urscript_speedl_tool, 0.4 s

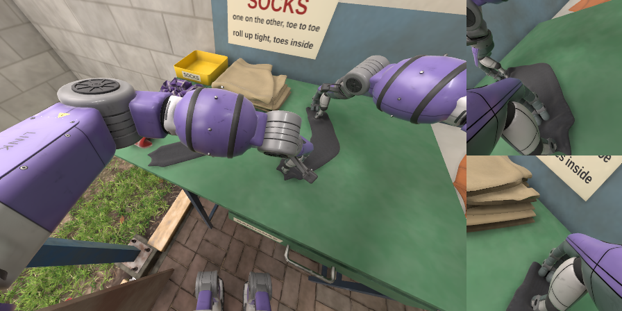R 323 399 488, 0 100 0, 8 0 100, 30, tips 15 23 124, 21 68 125, 4 67 125, -12 68 122. L 172 399 241, 0 100 0, -78 1 -62, 31, tips 15 -25 124, 21 -70 125, 4 -70 125, -12 -68 122. Base. Head 0 55. Camera 1235, 0 82 57, 100 0 0

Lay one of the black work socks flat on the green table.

speedl(in_tool([0.002, 0.012, -0.001, 0.00, 0.00, 0.00]), a=5) # right
rq_move(107) # right
set_thumb([0.002, -0.017, -0.003]) # right
set_index([0.000, 0.020, -0.001]) # right
set_middle([0.000, 0.023, -0.001]) # right
set_ring([0.000, 0.013, 0.000]) # right
speedl(in_tool([-0.003, 0.009, 0.000, 0.00, 0.00, 0.00]), a=5) # left
rq_move(124) # left
set_thumb([0.000, 0.004, 0.001]) # left
set_index([0.000, -0.018, 0.000]) # left
set_middle([0.000, -0.017, -0.001]) # left
set_ring([0.000, -0.014, 0.000]) # left
set_base([0.000, 0.000, 0.000])
set_head([0.00, 0.00])
